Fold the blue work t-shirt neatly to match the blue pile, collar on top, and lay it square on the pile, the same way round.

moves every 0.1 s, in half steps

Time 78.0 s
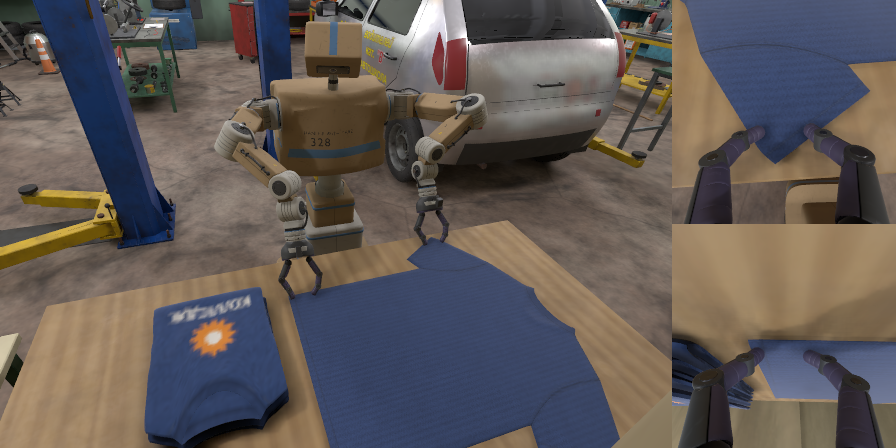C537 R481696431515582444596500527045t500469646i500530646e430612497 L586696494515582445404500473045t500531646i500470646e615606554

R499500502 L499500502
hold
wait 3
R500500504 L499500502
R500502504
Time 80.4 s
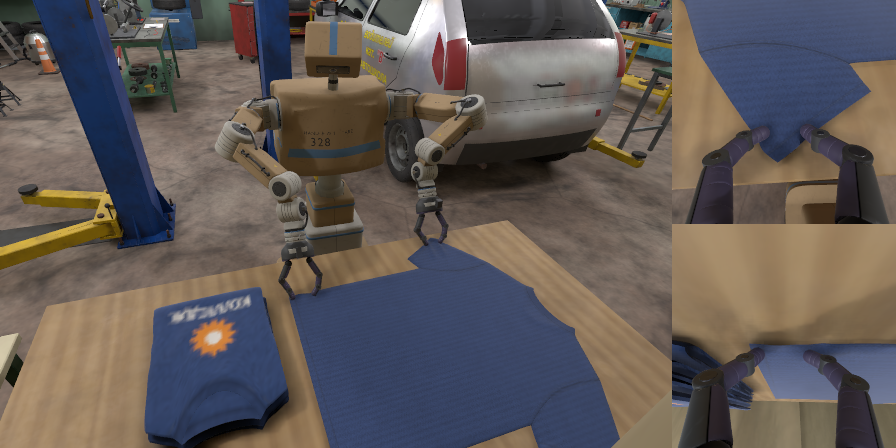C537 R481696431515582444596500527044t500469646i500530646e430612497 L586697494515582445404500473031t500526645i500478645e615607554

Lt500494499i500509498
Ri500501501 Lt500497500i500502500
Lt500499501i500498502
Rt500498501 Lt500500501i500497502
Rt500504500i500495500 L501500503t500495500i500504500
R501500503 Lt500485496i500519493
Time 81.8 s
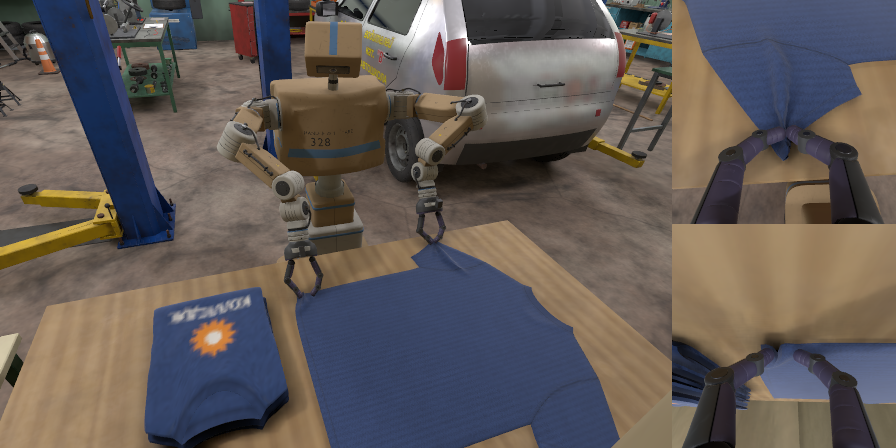C537 R484696432515582444596500527020t500481646i500518647e432612497 L586697494515582445404500473000t500510643i500495642e615607554

R504502505t500505500i500494500
R504502505t500505500i500494500
R502502504t500505500i500494499 Li500529481
R502502504t500505500i500493499
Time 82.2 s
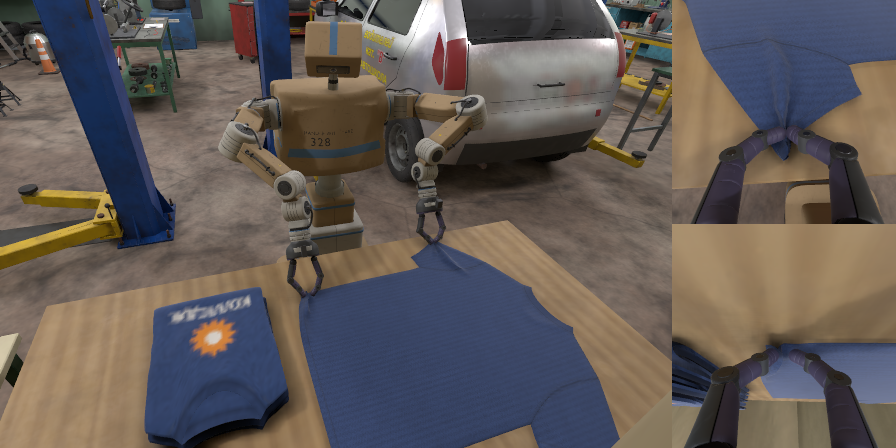C537 R485696432515581444596500527009t500487646i500513647e433612497 L586697494515582445404500473000t500511643i500495642e615607554

R505502503t500505500
R505502503t500506500i500494500
R504502505t500501500i500494500
R502502504t500500499i500494499
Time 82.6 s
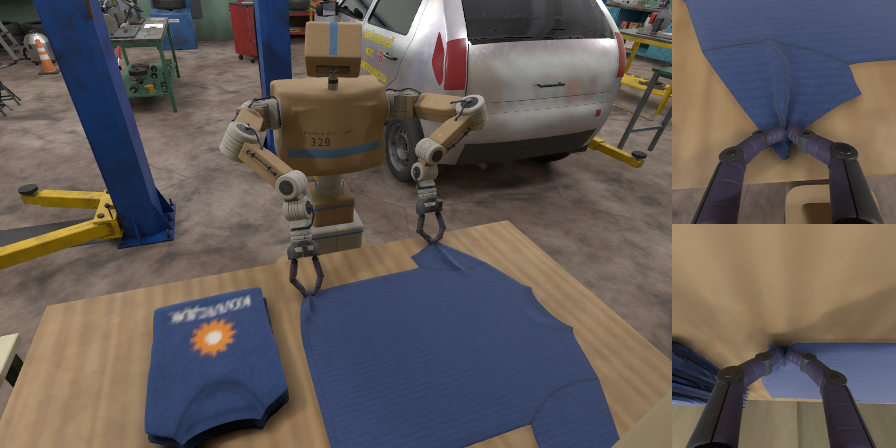C537 R485696432515582444596500527003t500490647i500510648e434612497 L586697494515582445404500473000t500511643i500495642e615607554

Ri500492499
Ri500493499
Rt500509496i500488494
Rt500521490i500473483
Rt500530483i500462471
Rt500531482i500460469
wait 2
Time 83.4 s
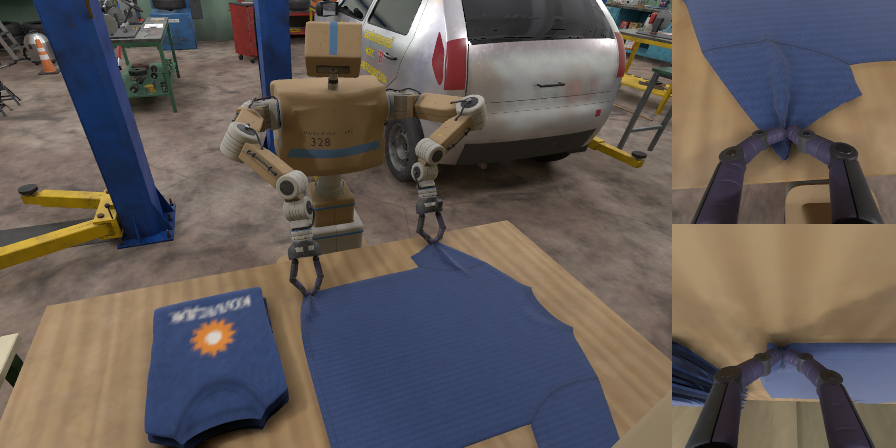C537 R486696432515582444596500527000t500489646i500505647e434613497 L586697494515582445404500473000t500511643i500495642e615607554

R498498503503500499500 L499494502
R498492503 L498488503503500499500
R499488506504500500500 L497482505
R497482510503500502500 L496478507504500500500
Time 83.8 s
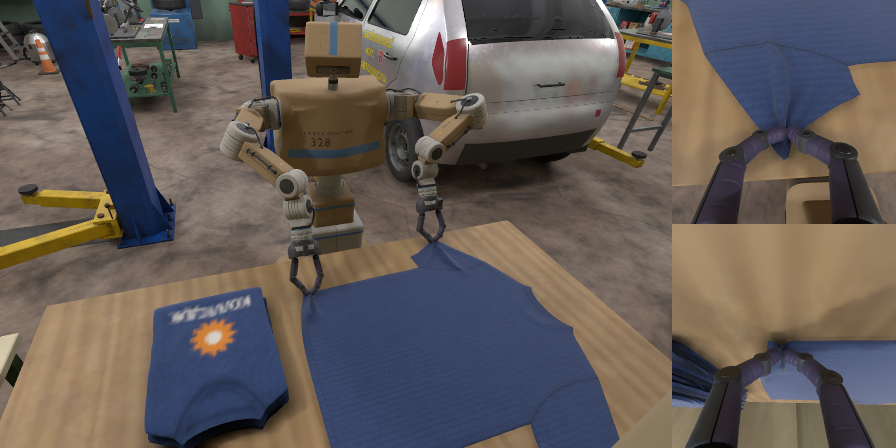C537 R486695433515583446596500527000t500489646i500505647e434612497 L586695494515583446404500473000t500511643i500495642e615606554

R496480511505500503500 L497478510504500500500t500477487
R495482513506500501500 L497478512506500501500
R494484518508500502500 L494480518508500502500
R493486524510500503500 L494480522510500503500
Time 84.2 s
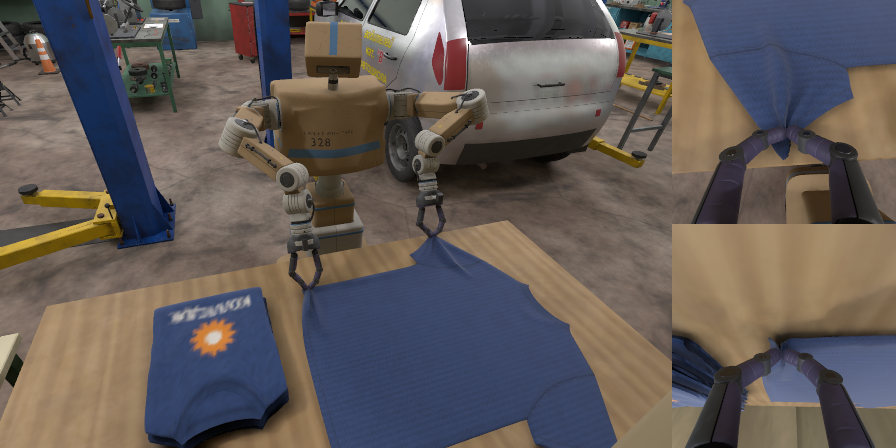C537 R485692436514585450596500527000t500489646i500505647e433609498 L585691497514585450404500473000t500511643i500495642e615602555

R493488528510500503500 L491482527511500504500
R491488532511500502500 L491484532512500503500
R490490533511500502500 L490488533511500502500
R490494533510500503500 L491490532508500502500
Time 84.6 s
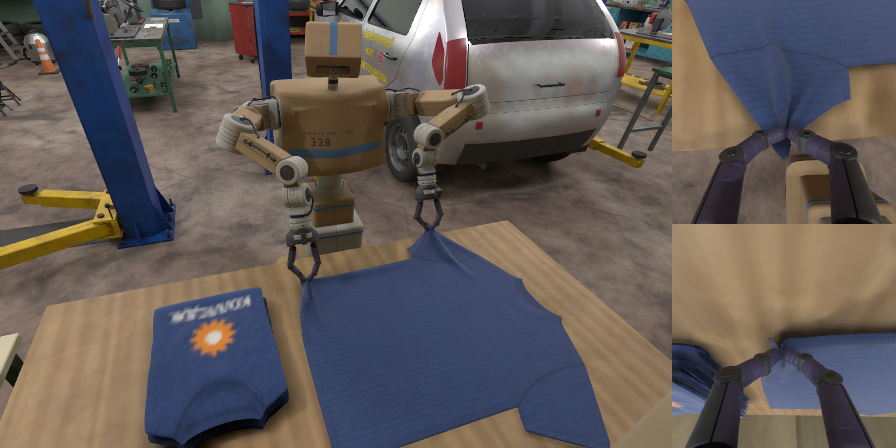C537 R483690442513589456596500527000t500489646i500505647e431606498 L584689503512589456404500473000t500511643i500495642e615599557

R490496529508500502500 L493490528508500502500
R493496524506500501500 L493492524506500501500
R494496515503500502500 L494496515
hold
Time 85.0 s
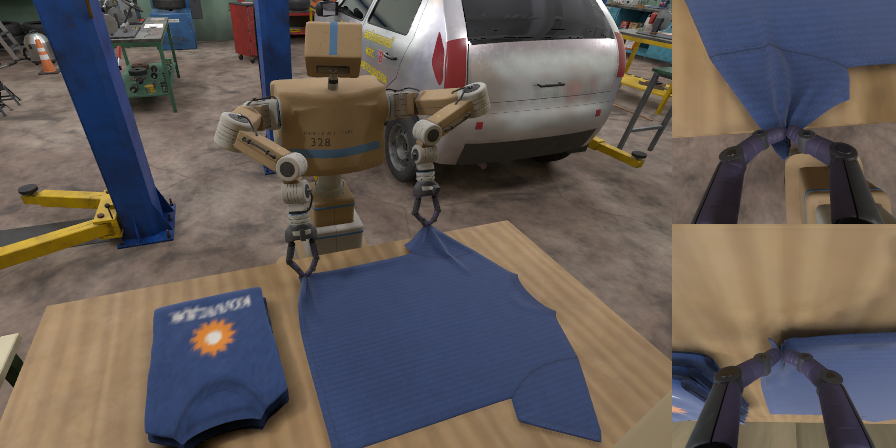C537 R482690446512591459596500527000t500489646i500505647e430605498 L583688507511590459404500473000t500511643i500495642e615598558

hold
L501498503
hold
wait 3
R498496508502500501500 L498494508502500501500
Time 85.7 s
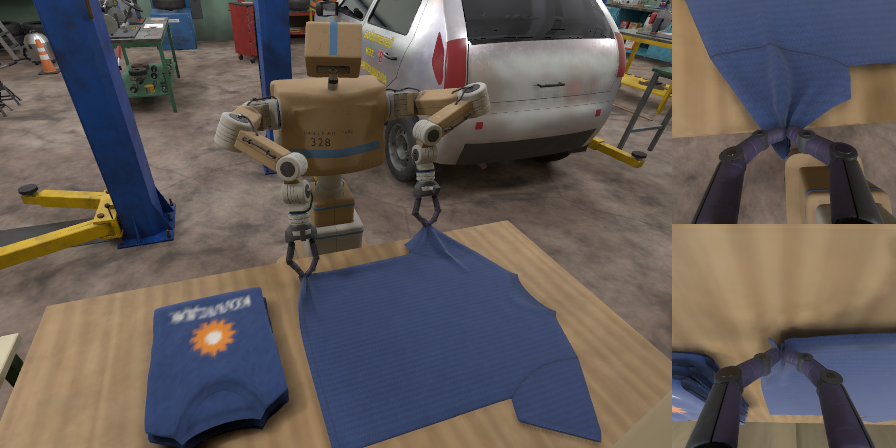C537 R482690446511591459596500527000t500489646i500505647e430605498 L583688507511591459404500473000t500511643i500495642e615598558

R495496516504500500500 L495492513504500500500
R494494522506500501500 L493492519506500501500
R493494524508500502500 L494492522508500502500
R494494526510500503500e505488503 L494490526510500503500
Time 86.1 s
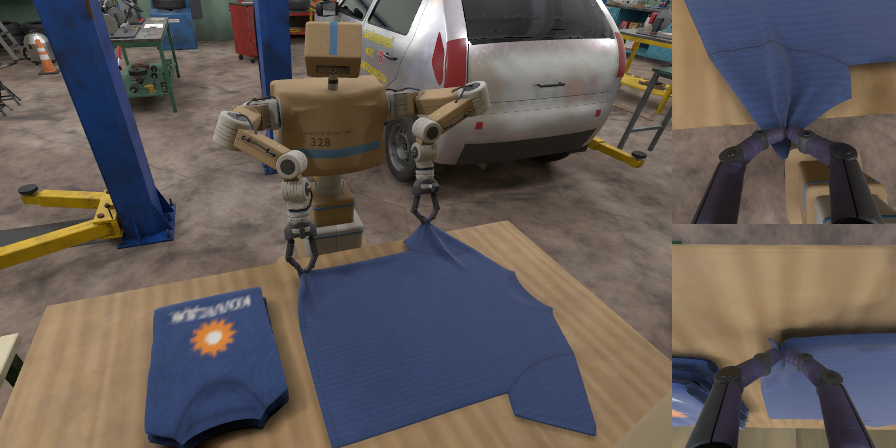C537 R481690449511592463596500527000t500489646i500505647e429604498 L582687510510592463404500473000t500511643i500495642e615597559

R492494530510500503500 L491490527512500503500
R490492533511500504500 L489488531512500503500
R489494535514500504500 L490486533512500503500
R488494537514500504500 L490488536514500504500
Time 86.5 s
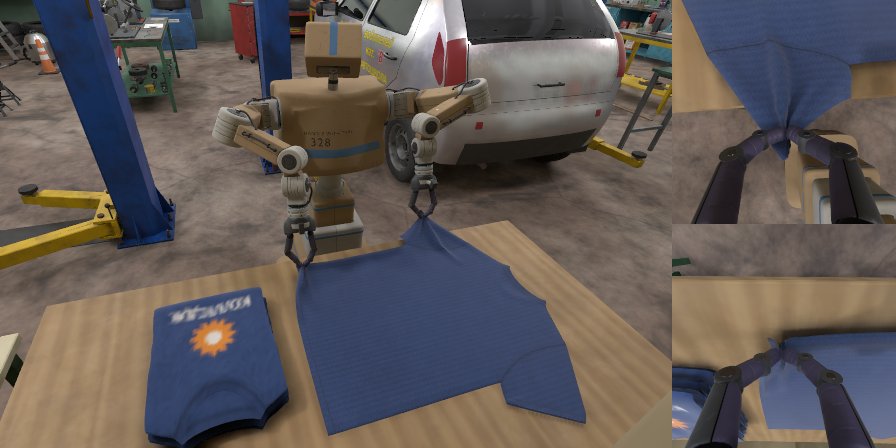C537 R480689456508595471596500527000t500489646i500505647e429602499 L580685516509595470404500473000t500511643i500495642e615594560

R487494539514500504500 L489488538514500504500
R488492540514500504500 L488486537514498504500e499484506
R490492541514500504500 L489486538516498505500e496482507
R487494541516500505500 L488488540516500505500e499488506
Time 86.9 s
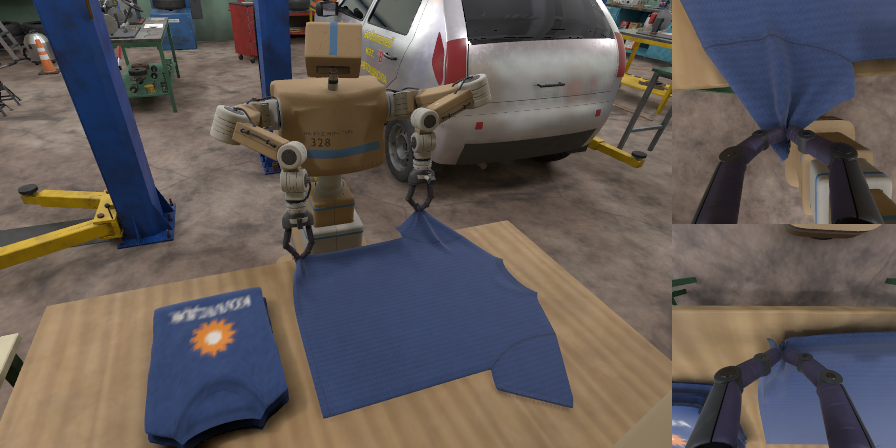C537 R477688464506598480596500527000t500489646i500505647e428601500 L578683524506598480404500473000t500511643i500495642e615591561

R487494541516500505500 L489488538514500504500
R488494540516500505500 L489488538514500504500
R490494541514500504500 L488488537516500505500
R489494538513500505500 L489488535514500504500
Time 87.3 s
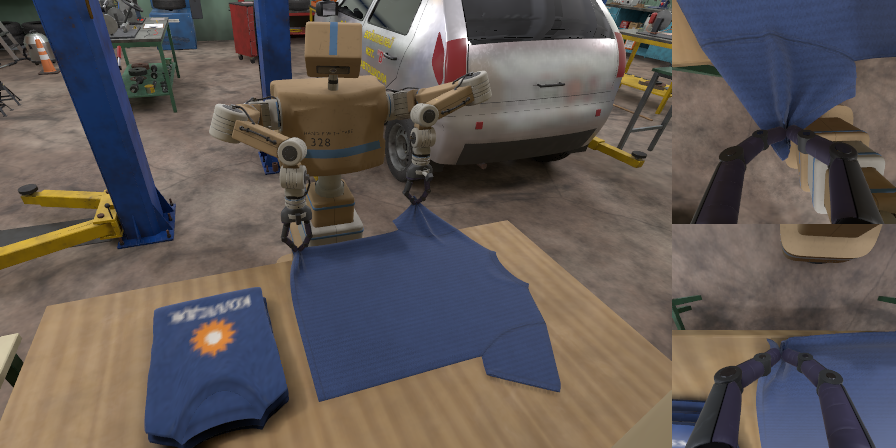C537 R475688472503599490596500527000t500489646i500505647e427600500 L576681532503599490404500473000t500511643i500495642e616590563

R489494535513500505500 L489488535514500504500
R490494533514500504500 L491490534512500503500
R491496532512500503500e502488504 L492492530511500504500
R492496530510500503500e507486504 L492492525510500503500
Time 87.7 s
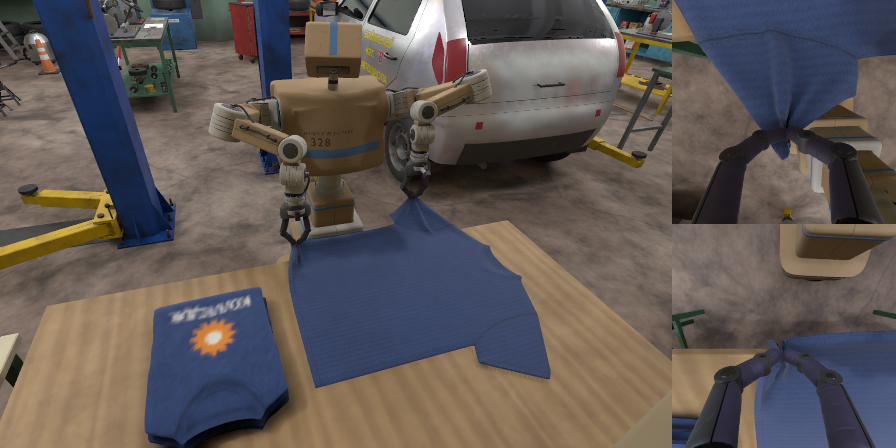C537 R473687479500600499596500527000t500489646i500505647e427598500 L574680538500600499404500473000t500511643i500495642e616589564

R492496525508500502500e505488503 L493492524510500503500
R492496521508500502500e506494501 L495492520508500502500
R494496518506500501500 L494494518506500501500
R497498512
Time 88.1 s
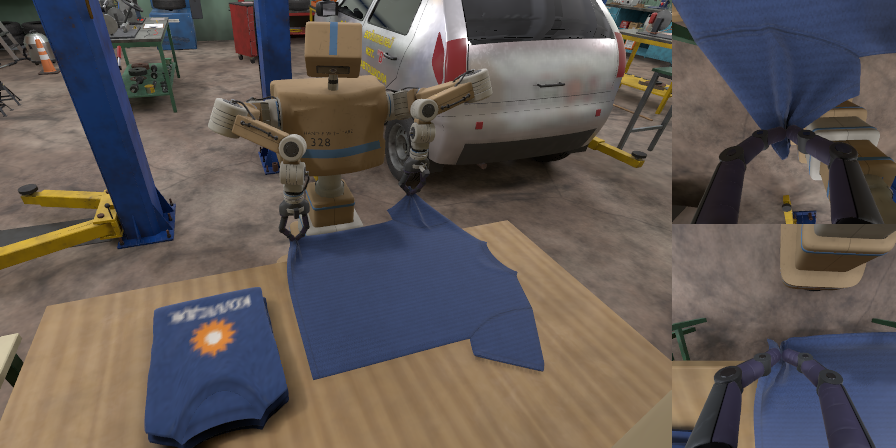C537 R472687483499600504596500527000t500489646i500505647e427596501 L573679542499600504404500473000t500511643i500495642e617588565

hold
hold
hold
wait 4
R499492497 L501490498502500501500
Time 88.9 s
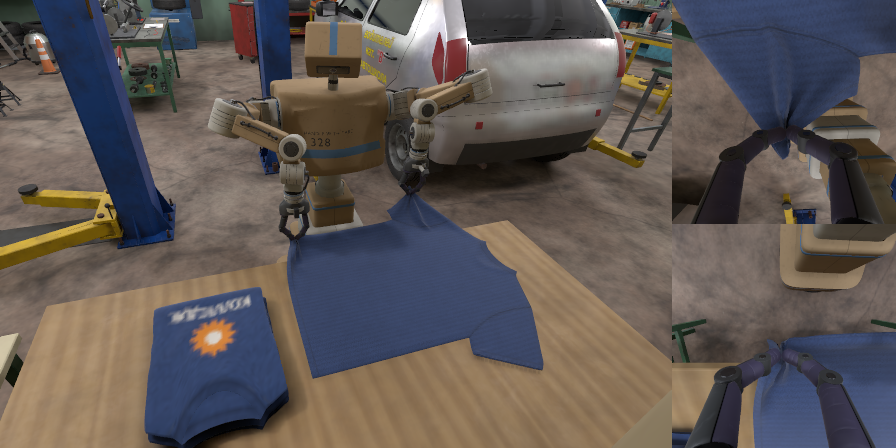C537 R472687484499600505596500527000t500489646i500505647e427597501 L573679543499600505404500473000t500511643i500495642e616588565

R501486494502500501500 L501482494503500502500
R504480489 L503476488506500501500
R505478484 L504474486506500501500
R506476478 L506470482506500501500
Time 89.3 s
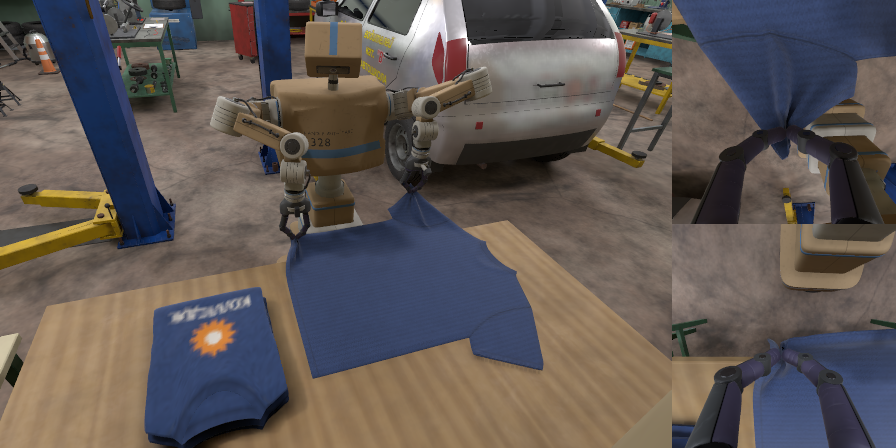C537 R473684481498600506596500527000t500489646i500505647e429595501 L573675540498600508404500473000t500511643i500495642e616587565

R507476476502500501500 L508468479508500502500e484476500
R509480473 L509468477508500502500e476470497
R508482470 L508470475508500502500e475474495
R508486470500500500500 L508472475506500501500
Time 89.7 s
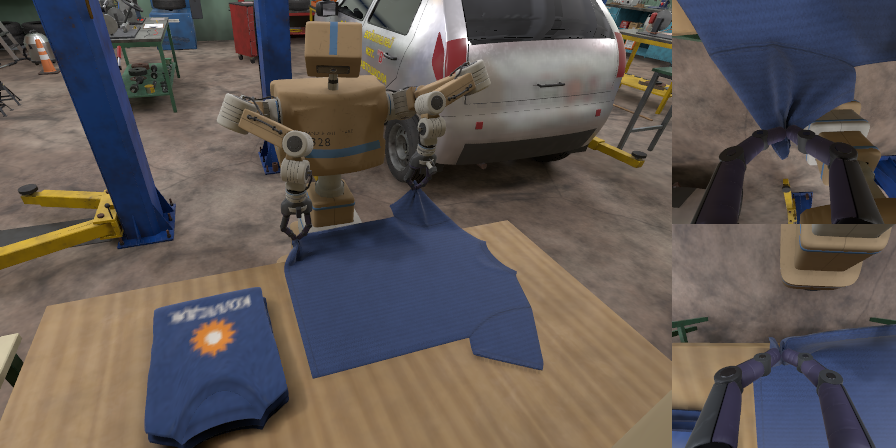C537 R474680475498600507596500527000t500489646i500505647e434594502 L575669536496599514404500473000t500510643i500495642e612582565

R510486471 L508474475506500501500
R510488471502500501500 L507476476506500501500
R509492473 L508480479504500500500e473486487
R506494478 L506484482503500499500e474484489
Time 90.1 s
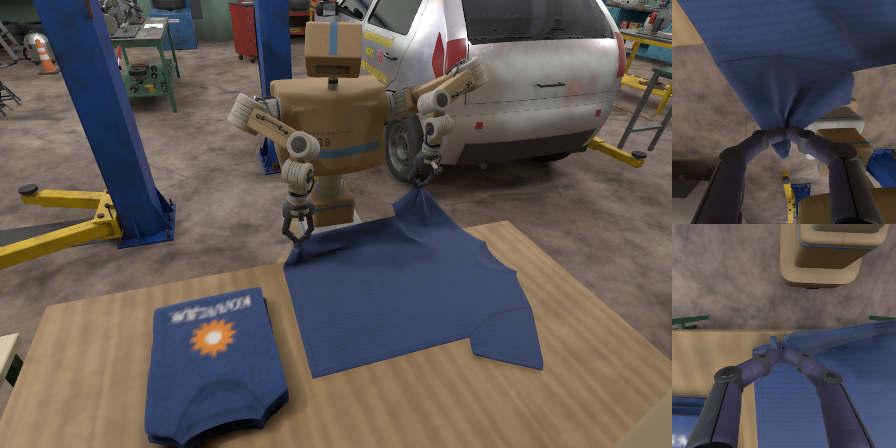C537 R477678469498600508596500527000t500489646i500505647e442594502 L577665530495598518404500473000t500510643i500495642e608579563

R505496484 L505486487503500499500e476486490
R502496492 L501492494e483494493
hold
hold
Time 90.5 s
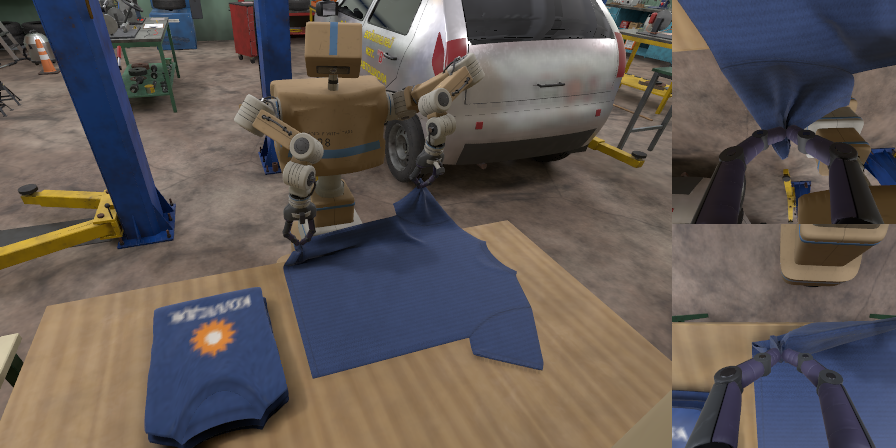C537 R478678466497600508596500527000t500489646i500505647e445595503 L578663528495598520404500473000t500510643i500495642e605577563

hold
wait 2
R497500505
L500500504
hold
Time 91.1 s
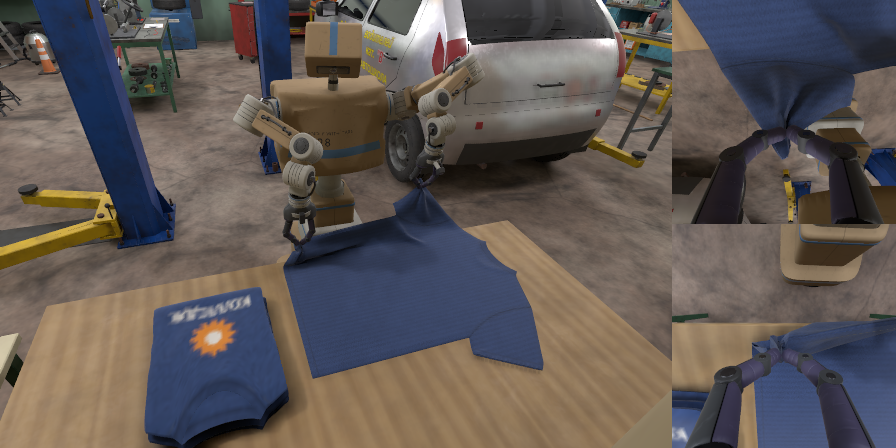C537 R477678466498600508596500527000t500489646i500505647e445595503 L578663528495598520404500473000t500510643i500495642e605577563

hold
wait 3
R497498505
R496498507 B501499500
R495496509 B503499500
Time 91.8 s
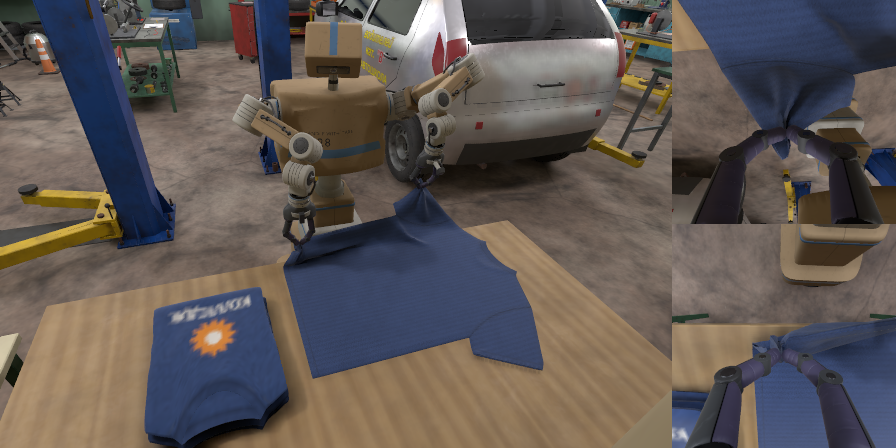C537 R477678466497600508596500527000t500489646i500505647e444595502 L578663528495598520404500473000t500510643i500495642e605577563

R496498511 B504500500
R496498514 B505500500
R495498516 B507500500
R493498517 B508500500
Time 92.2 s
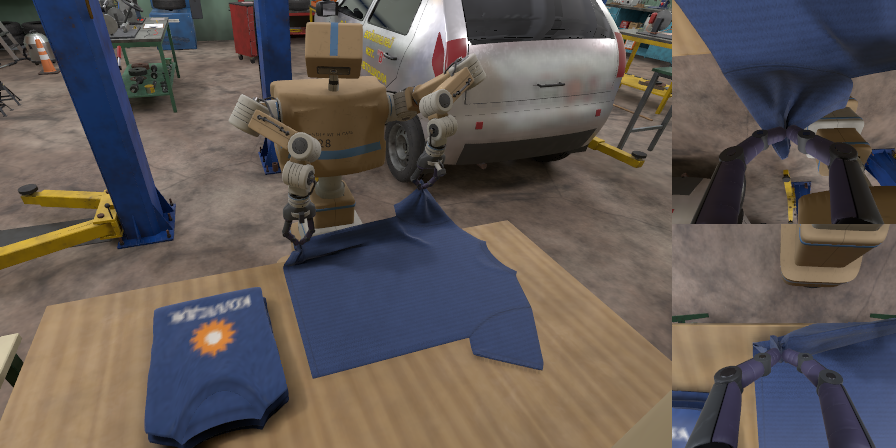C537 R477678466497600508596500527000t500489646i500505647e442594500 L578663526495598520404500473000t500510643i500495642e606577561

R493498519503500499500 B509500500
R494496522 B510500500
R493496524 B511500500
R492498525 B512500500
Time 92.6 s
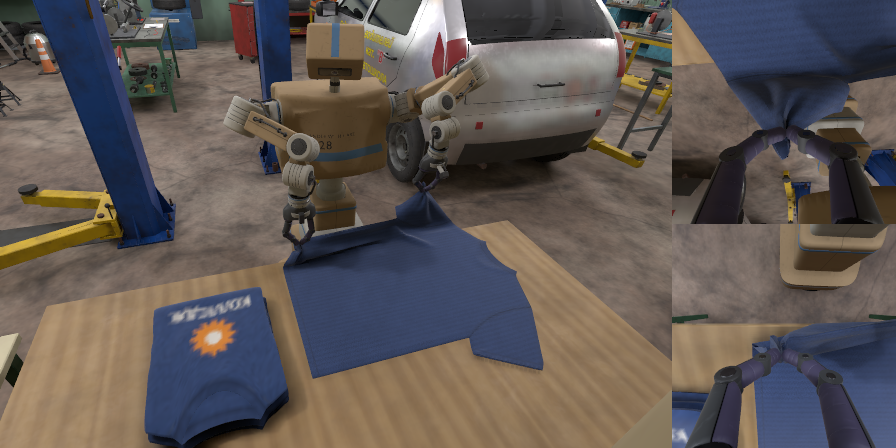C537 R477678466498600509596500527000t500489646i500505647e439593496 L579663522495598520404500473000t500510643i500495642e607577557

R491498527 B512500500
R490498529 B513500500
R491496532 B514500500
R491498532 B516500500
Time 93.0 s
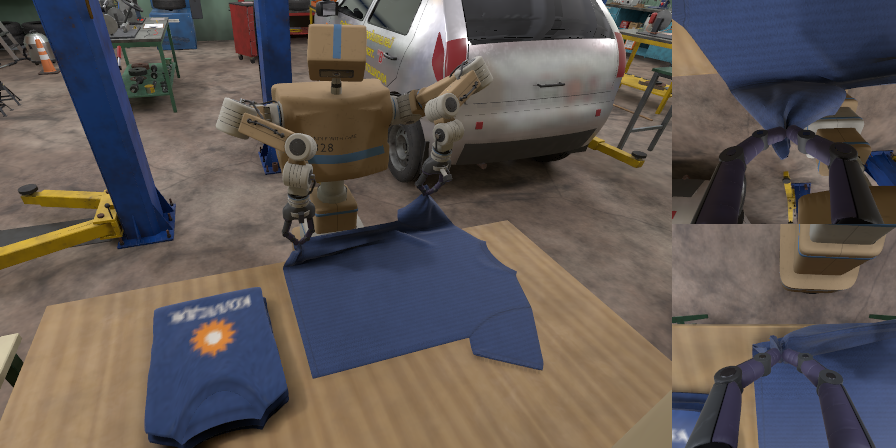C537 R477678467498600508596500527000t500489646i500505647e436593491 L581663516495598520404500473000t500510643i500495642e608577552

R491498532 B516500500
R490498533 B516500500
R489496535 B516500500
R489496538 B518500500
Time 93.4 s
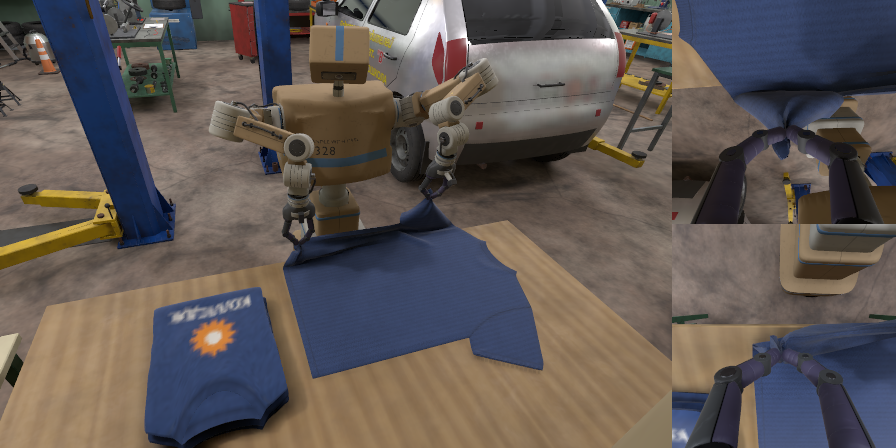C537 R477678467498600508596500527000t500489646i500505647e432593485 L583663510495598520404500473000t500510643i500495642e610577545

R490498536e484492504 B518500500
R489498535e486494504 B518500500
R489498535 B518500500
R489496538 B518500500
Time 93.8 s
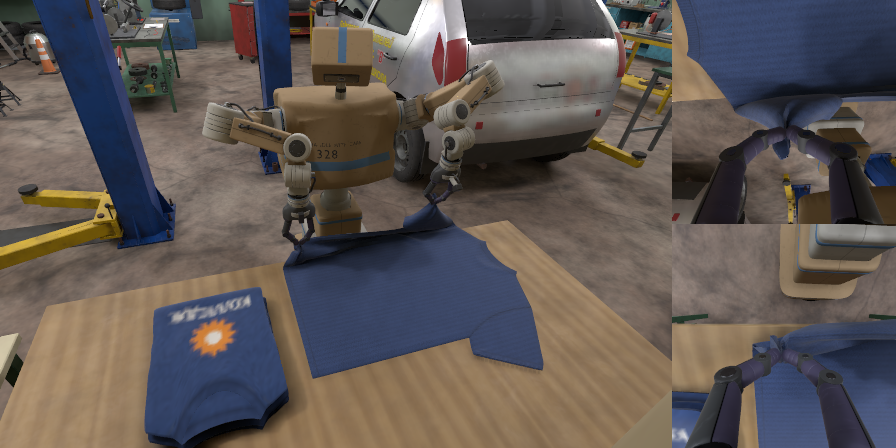C537 R477678466498600508596500527000t500489646i500505647e430591478 L585663503495598520404500473000t500510643i500495642e612577538

R490498536 B518500500
R489496538 B518500500
R489498535 B518500500
R489498538 B518500500
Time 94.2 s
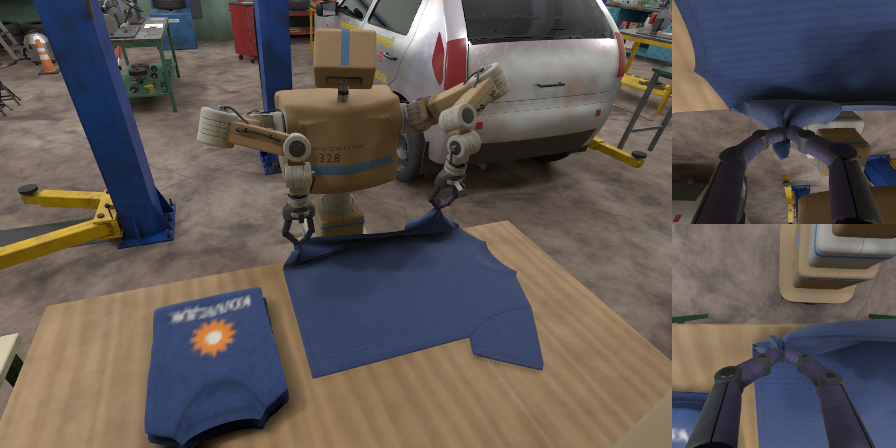C537 R477678466498600508596500527000t500489646i500505647e428592472 L587663496495598520404500473000t500510643i500495642e614577531

R490498536 B517500500
R490498533 B516500500
R490496533 B517500500
R491498532 B516500500
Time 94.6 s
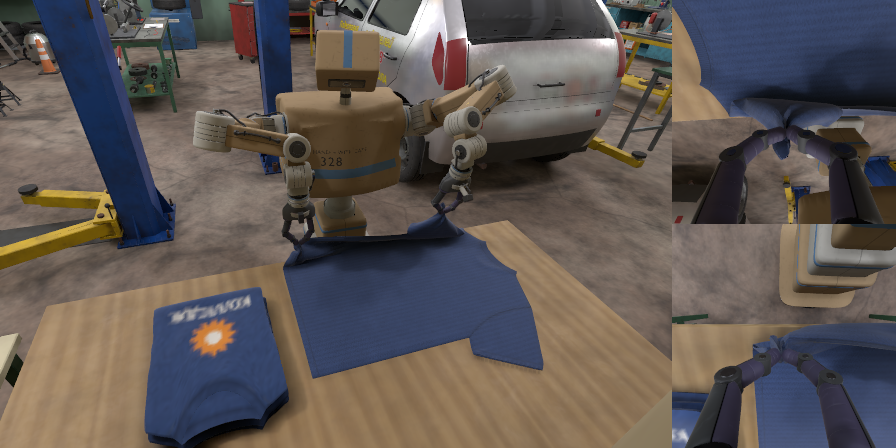C537 R477678466498600508596500527000t500489646i500505647e427592465 L589663489495598520404500473000t500510643i500495642e616577524

R492498530 B515500500
R492498530 B514500500
R492496530 B514500500
R494498526 B513500500
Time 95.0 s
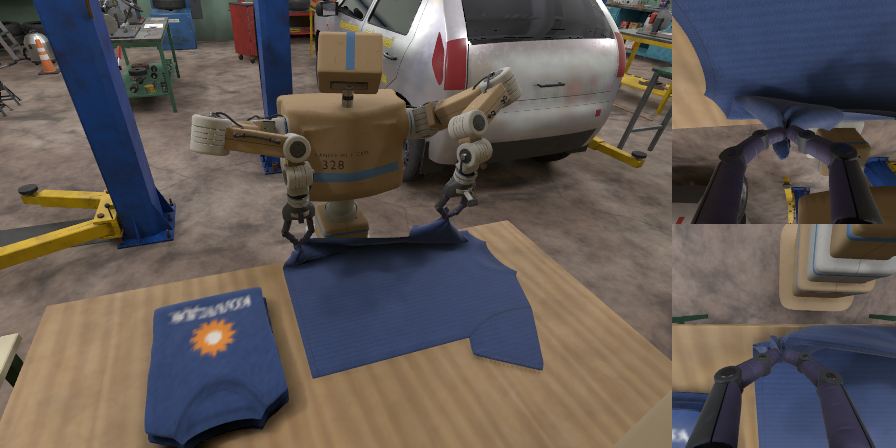C537 R477678466498600509596500527000t500489646i500505647e427592460 L590663483495598520404500473000t500510643i500495642e618577518

R495498525 B512500500
R493498524e498494503 L499498502 B511500500
R494496522 B510500500
R496496519 B509500500
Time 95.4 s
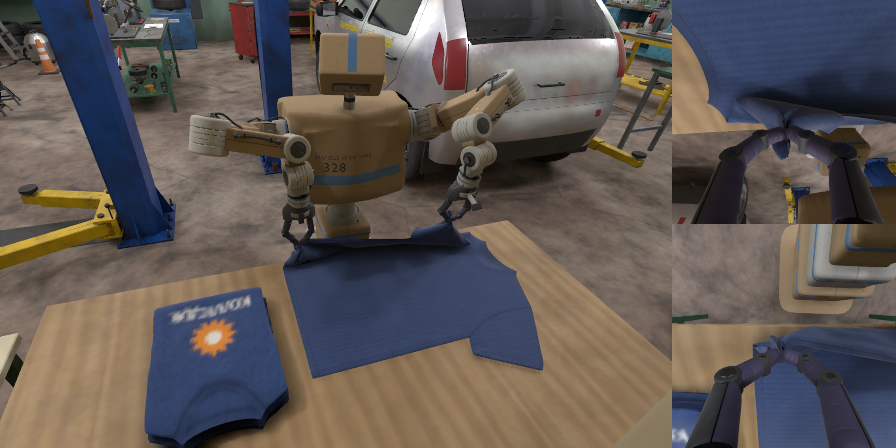C537 R477678466498600509596500527000t500489646i500505647e428591456 L591663479495598520404500473000t500510643i500495642e619577514

R495498516 B508500499
R496498514 B507500499
R496498514 B506500500
R498498511 B504500500
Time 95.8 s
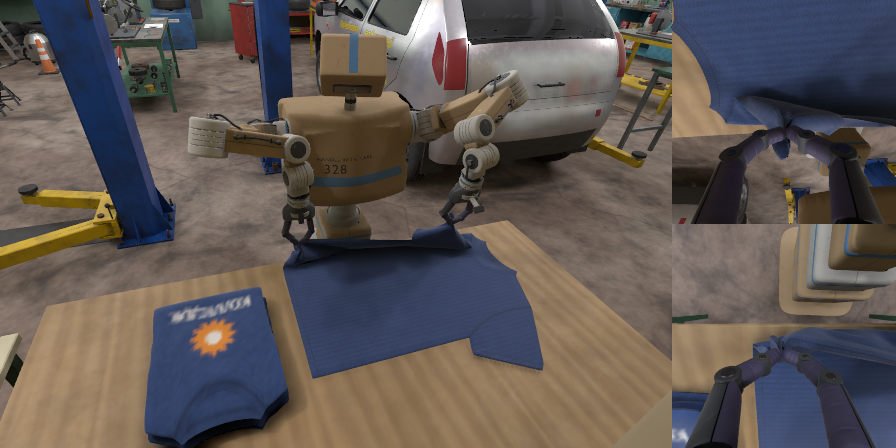C537 R477678466498600509596500526000t500489646i500505647e428590454 L592663476495598520404500473000t500510643i500495642e619577511

R498498508 B503500500
hold
hold
hold
hold
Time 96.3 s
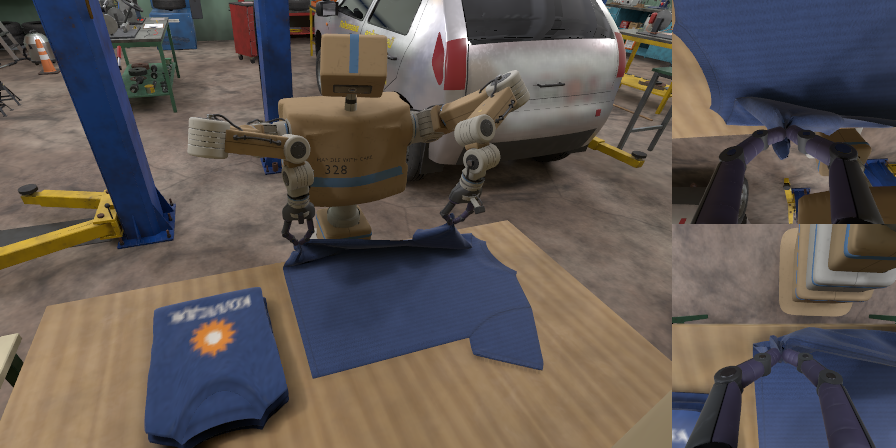C537 R477678466498600509596500526000t500489646i500505647e428590453 L592663476495598520404500473000t500510643i500495642e620577510

hold
hold
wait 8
R502500497503500502500 L502502497
R503502490508500502500e508500498 L506508490
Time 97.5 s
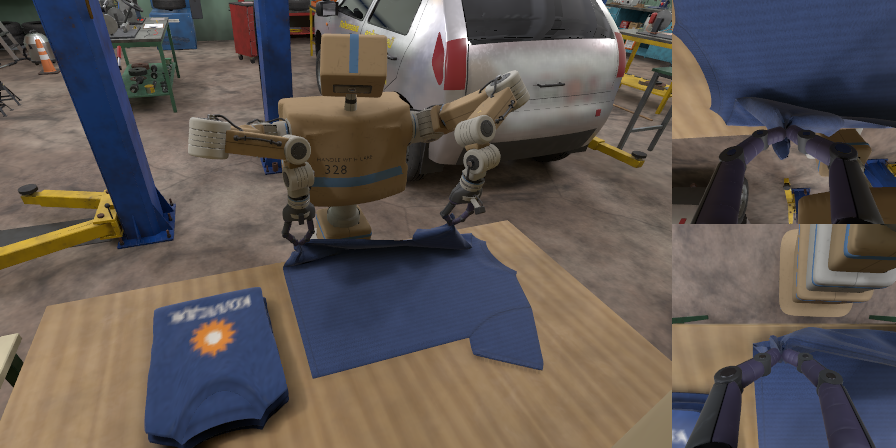C537 R477678466497599511596500526000t500489646i500505647e428591453 L592664475495598520404500473000t500510643i500495642e619577510

R505504484512500503500e510498499 L508512482502500501500
R506504482514500504500e514498496 L509514477
R508506479516500505500 L510520476502500501500
R509510477518500506500 L512524475
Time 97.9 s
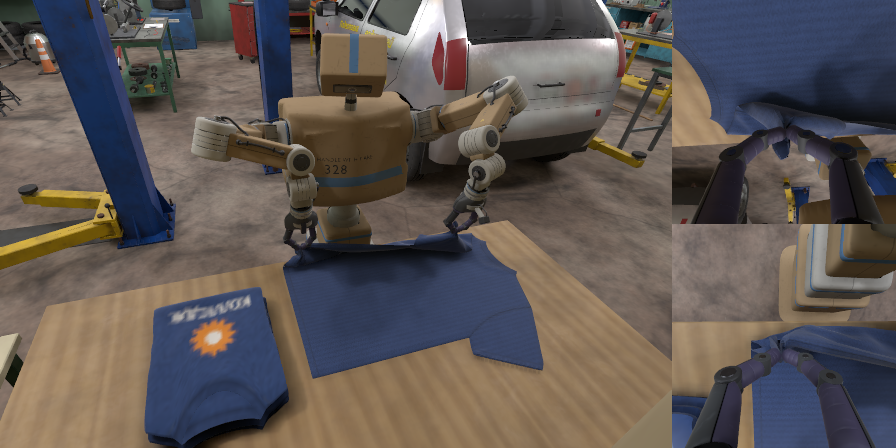C537 R478680461494597522596500526000t500489646i500505647e431591452 L594668470494597521404500473000t500510643i500495642e617580506

R507512476518500506500 L512530475502500501500
R507514476520498505500 L512530475
R507516476522498506500 L511534477503500499500
R509518477522500506500 L510536478504502500500
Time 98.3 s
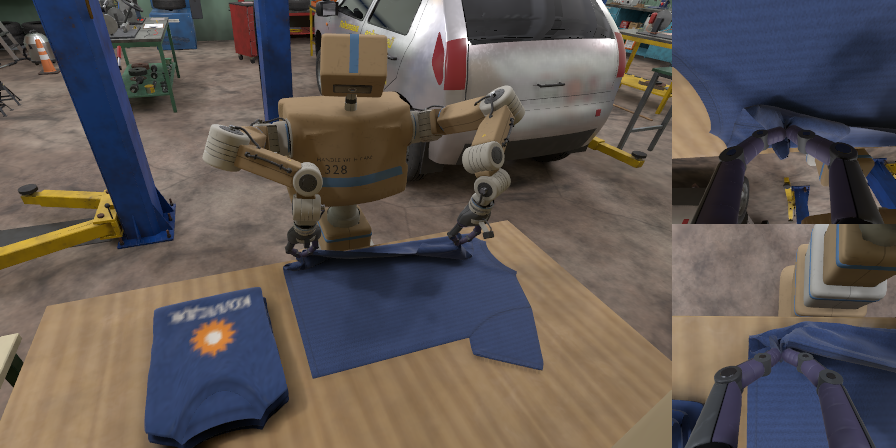C537 R480683456490593537596500527000t500489646i500505647e439595449 L597675464494597524404500473000t500510643i500495642e614585500

R509520480519500507500e562514493 L509540480506502501500
R506522482519500507500e565510496 L508540482506500501500
R505522484519500507500e569520497 L507540483506498501500
R504522486518500506500e567528497 L506538485506500501500e475550467
